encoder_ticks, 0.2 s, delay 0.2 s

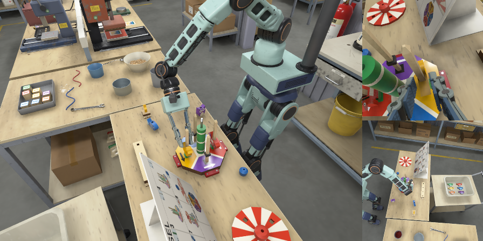R joints -24 51 -26 98 -103 -63 -138, 546 224 89, 1 65 -76, 100 -2 0, 27. Torso joints 428. Base. Camera 756 771 743, -25 -69 -68, -93 37 -3
1779,2628,1754,3163,873,1333,476,27,428,0,0,2048

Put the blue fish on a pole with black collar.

1865,2648,1723,3115,841,1238,443,35,429,0,0,2048
